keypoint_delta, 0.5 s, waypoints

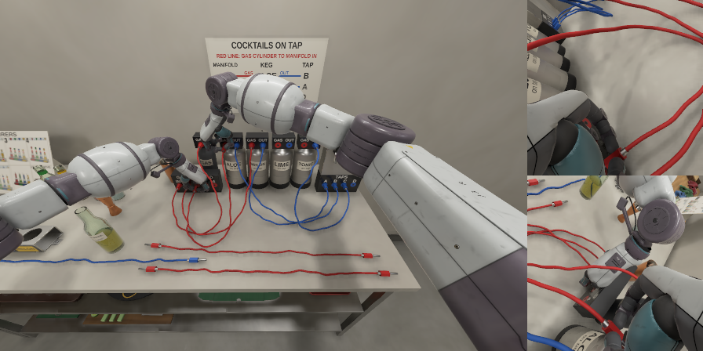R -165 363 649, 29 89 36, -94 33 -5, 1, tips 30 42 134, 27 71 137, 9 55 79. L -318 563 617, -26 93 25, -97 -26 -4, 2, tips 28 -41 134, 30 -70 136, 9 -56 78. Base. Head 0 38. Camera 608, 0 62 79, 100 0 0

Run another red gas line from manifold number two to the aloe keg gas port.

R503504493490486533498482535t500520489i504481487m500500500 L495515471514463582506461582t501480489i501518488m500501501 B500500500
